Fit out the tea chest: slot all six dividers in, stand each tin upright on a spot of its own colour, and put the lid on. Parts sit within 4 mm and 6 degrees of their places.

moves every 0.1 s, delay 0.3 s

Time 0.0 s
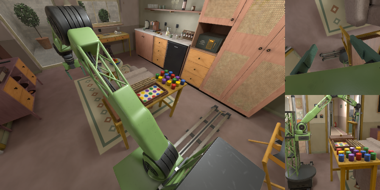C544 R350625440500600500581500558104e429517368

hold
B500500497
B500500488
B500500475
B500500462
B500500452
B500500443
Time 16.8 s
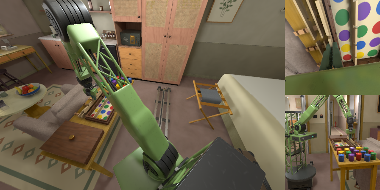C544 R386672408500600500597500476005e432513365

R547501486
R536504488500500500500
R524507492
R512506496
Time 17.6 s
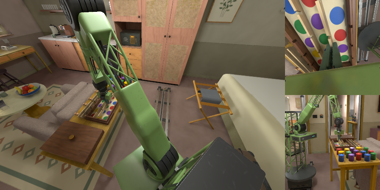C544 R417674399499600500597501476005e446504366

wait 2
R500509500
R499518500
R499519500
R500513500
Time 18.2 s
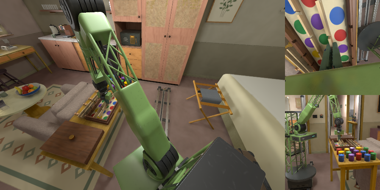C544 R417675399500600500597500476005e446504366

R500510500
R500510500
R500509500
R500508500
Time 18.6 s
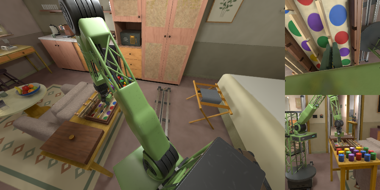C544 R417681399500600500597500476005e442509370

hold
R500509501
hold
hold
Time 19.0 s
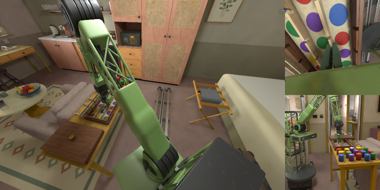C544 R417683399500600501597501476005e441510371

R500506501
R500503500
R500502499
R500502498
hold
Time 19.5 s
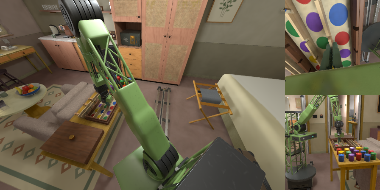C544 R417683399500600501597500476005e441510371

hold
hold
R500502500
R501504500
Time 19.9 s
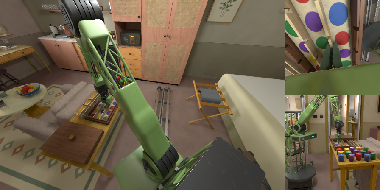C544 R417684398499600499597500476005e441510371

R501505501
R501504501
hold
hold
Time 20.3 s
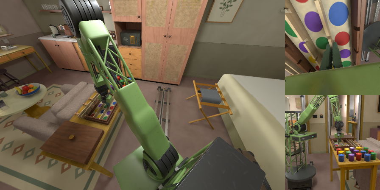C544 R417685398499600499597500476005e441511372

hold
R500501501501500499514
hold
hold
hold
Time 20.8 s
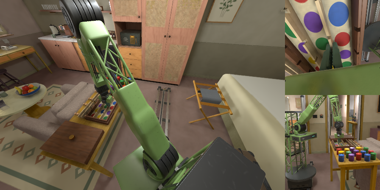C544 R417685398499600499597500476005e441512373

hold
hold
hold
hold
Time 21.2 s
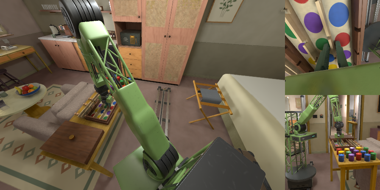C544 R417685399500600500597500476020e440512373

hold
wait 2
R500489500
R497479502
R483477511
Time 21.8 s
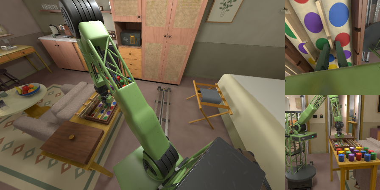C544 R417685399500600500597500476020e440512372

R466484522
R456492527
R454496529
R453499530
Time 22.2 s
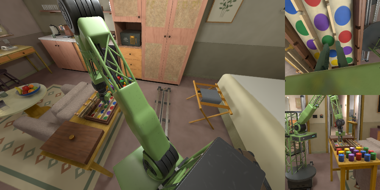C544 R412678402500600500597500476020e443508369

R453499530
R453499529
R455500528501499501500
R464503523
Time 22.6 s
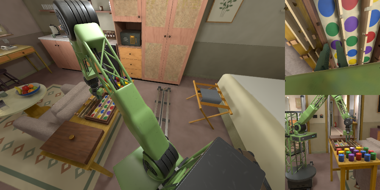C544 R392676414501600500597499476020e436513370

R474505517
R486505509
R496503502
R500501500
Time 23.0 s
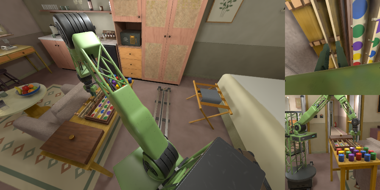C544 R376676424500600500597500477020e428522374

hold
hold
R502504512
R504509524
R506516528
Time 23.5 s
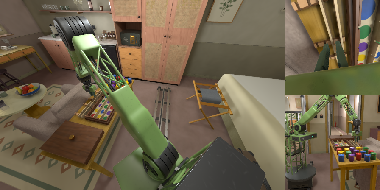C544 R372677427500600500597500477020e426525375

R505518524500501500500
R504517515
R502511508
R501504502
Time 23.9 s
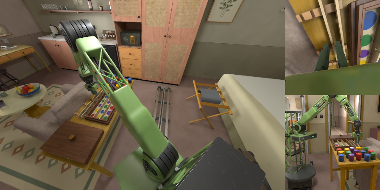C544 R374681435500600500597500477020e426529381

hold
hold
R500500500500500500480
hold
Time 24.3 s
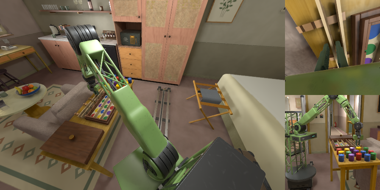C544 R375686439500600500597500476020e426534385

hold
hold
hold
hold
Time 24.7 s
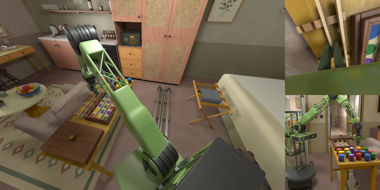C544 R375686439500600500597500476006e426534385

hold
hold
R500488500
R500476500500499500500
R501471499500497500500
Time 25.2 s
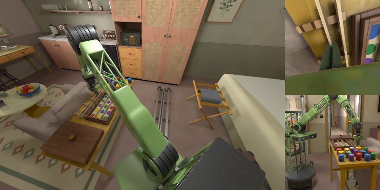C544 R375686439500600500597500476005e426534385

R502475499500494500500
R507481497500488500500
R512488496500483500500
R515494495500481500500
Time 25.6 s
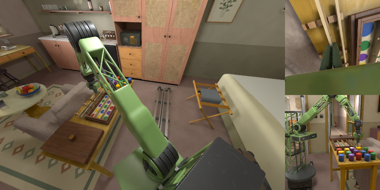C544 R375678439500600500598500478005e428529382

R517498494500480500500
R518500493500480500500
R517500493500481499500
R517499493500481499500
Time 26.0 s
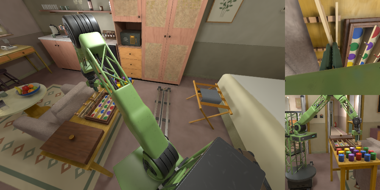C544 R380672437500600500600500500005e432523380

R517500493499480500500
R517500494499480500500
R517500494500481500500
R517500493500481500500
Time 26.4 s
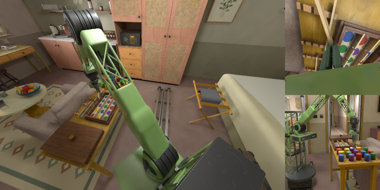C544 R387672434500600501595500530005e436520379

R518500493500481500500
R517500493500481499500
R517500493500480499500
R517500493500480500500
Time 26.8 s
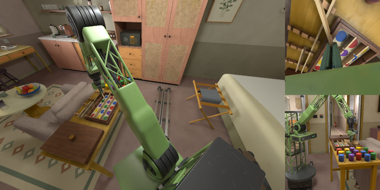C544 R395672431500600500583500556005e440517378

R517499494500481500500
R517499493500481500500
R517500493500481500500
R518501493500481500500
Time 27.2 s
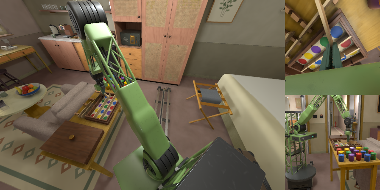C544 R402672428500600500562500578005e444514378

R517502494500481500500
R516504494500487500500
R514507495500493499500
R508506497
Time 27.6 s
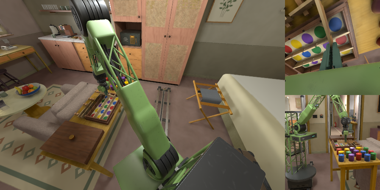C544 R410672425500600500537500593005e448511377

R502503499500499500500
hold
hold
hold
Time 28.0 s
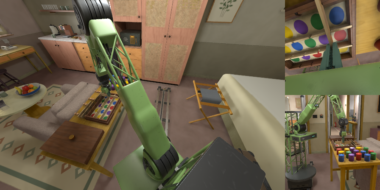C544 R415675423500600500524500597005e449511378

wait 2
R500509500
R499517501
R499518501
R500514500
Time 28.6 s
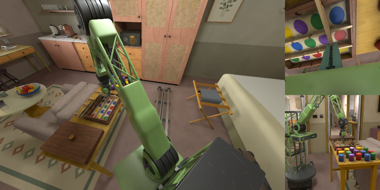C544 R415675423500600500524500597005e449511378

R500512500
R500511500
R500510500
R500508500
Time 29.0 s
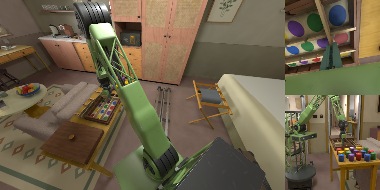C544 R415682423500600500524500597005e447515382

R500505501
hold
hold
R500501501500500500514
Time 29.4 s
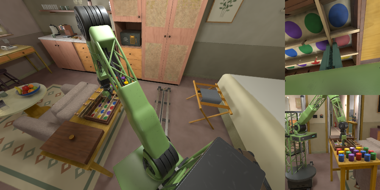C544 R415685423500600500524500597005e445517383

hold
hold
hold
hold
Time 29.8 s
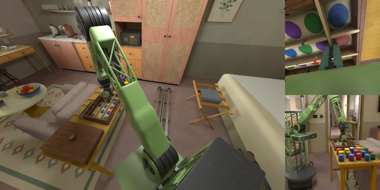C544 R415685424500600500524500597013e445518384

hold
R500491499
R499482500500501500500
R497481500500506501500
R494487500500512500500
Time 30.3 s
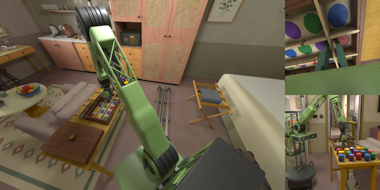C544 R415685423500600500524500597020e445518384

R490491500500516500500
R487493501500518500500
R487496501500518500500
R487498501500518500500
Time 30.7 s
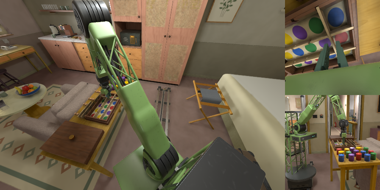C544 R414679423500600500533500594020e447513380

R486499501500519500500
R485500501500519500500
R485500500500518500500
R486499500500518500500
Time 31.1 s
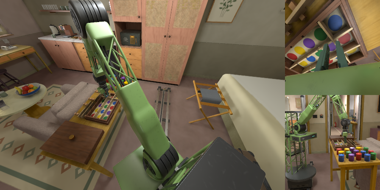C544 R407676424500600500560500580020e445513378

R486499501500518500500
R486499501500518500500
R486500500500518501500
R485500500500518501500
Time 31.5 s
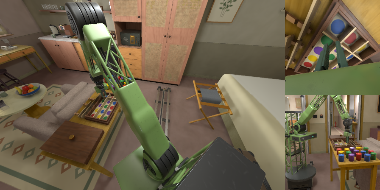C544 R402676424500600500578500563020e441515377

R486500501500519500500
R486500501500519500500
R486500501500518500500
R486499500500518500500
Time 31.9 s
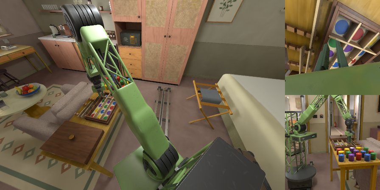C544 R396676424500600500592500540020e438516376

R485500500500518500500
R485499501500518500500
R486500501500518500500
R487501501500518500500
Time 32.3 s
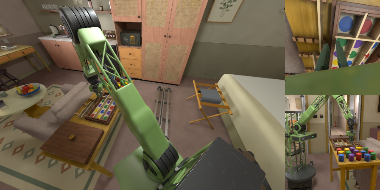C544 R389676424500600500600500509020e435518376

R486503501500514500500
R487505500500509500500
R492504500500505500500
R497502500
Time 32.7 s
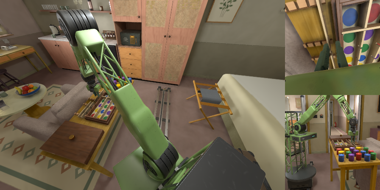C544 R383676425500600500599500485020e432520375

hold
hold
hold
R503504512
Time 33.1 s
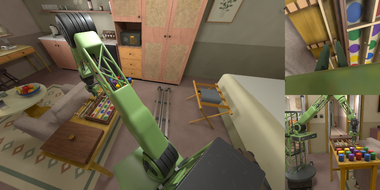C544 R380677425500600500597500476020e429522375

R505509524
R506516528
R505519523
R503516515
R501510508
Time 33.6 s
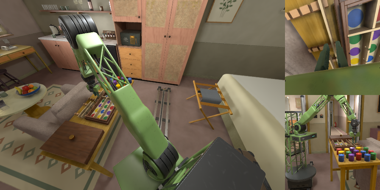C544 R381679430500600500597500476020e430525379

R500504503
hold
R501500500501500501480
hold
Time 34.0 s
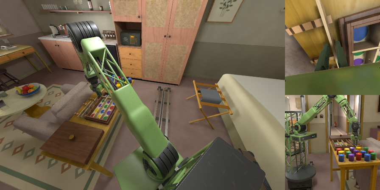C544 R382686437500600500597500476020e429531385

R500500500500500500500
hold
hold
hold
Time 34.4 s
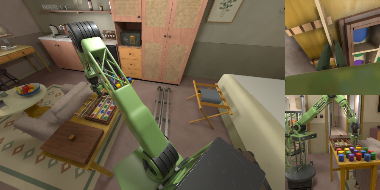C544 R383686437500600500597500476016e429530385

hold
hold
R500488500
R500477500
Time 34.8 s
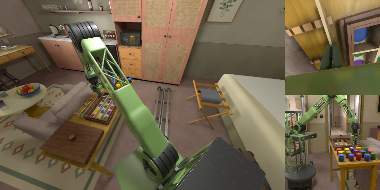C544 R382686437500600500597500476005e429531385

R501471499500498500500
R502475498500494500500
R505481495500488500500
R509487491500483500500
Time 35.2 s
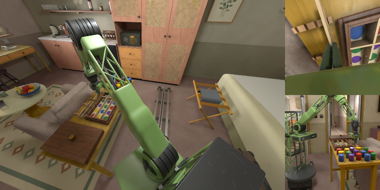C544 R382679437500600500597500477005e431528383

R510494489500481500500
R512497488500480499500
R512500488500480499500
R512501488499481500500
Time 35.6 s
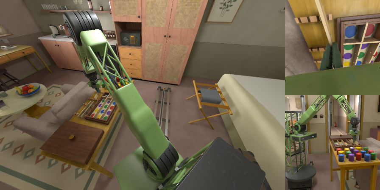C544 R385672434499600500600501497005e435521379

R513499488500481500500
R513500488500480500500
R512500487500480500500
R512500488499481500500
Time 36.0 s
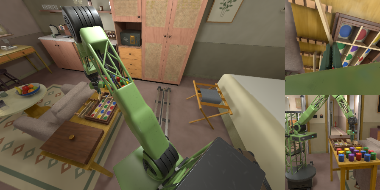C544 R390672430500600500597500522005e437517377

R512500488500481500500
R512500488500481500500
R513500487500480499500
R513500488500480499500
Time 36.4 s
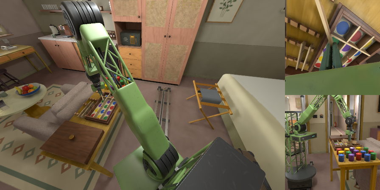C544 R395672424500600500587500550005e440514375

R512500488500481500500
R512500488500481500500
R512499488500480500500
R512500487500480500500
